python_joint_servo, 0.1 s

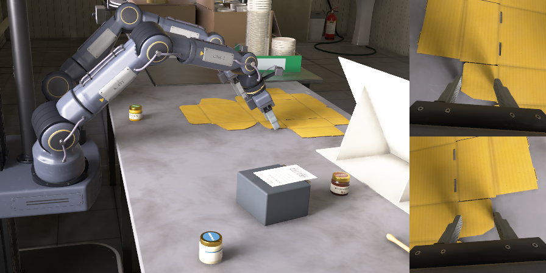R joints -14 51 -2 59 -26 45 24, 716 -98 19, 50 8 -86, 0 -100 -9, 61. L joints -3 46 -2 60 -18 45 8, 716 218 18, 49 -7 -87, 0 -100 9, 62. Torso joints 327. Base. Camera 135 -1556 532, 23 91 -35, 97 -23 2
right.servo_j([-0.247, 0.894, -0.027, 1.034, -0.458, 0.785, 0.425])
right.gripper.move(0.061)
left.servo_j([-0.048, 0.808, -0.030, 1.051, -0.322, 0.784, 0.139])
left.gripper.move(0.062)
torso.move(0.327)
base.move(0.000, 0.000, 0.000)

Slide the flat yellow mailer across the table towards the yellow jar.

right.servo_j([-0.213, 0.851, 0.024, 1.039, -0.376, 1.038, 0.355])
right.gripper.move(0.060)
left.servo_j([-0.075, 0.784, -0.019, 1.050, -0.288, 1.041, 0.138])
left.gripper.move(0.060)
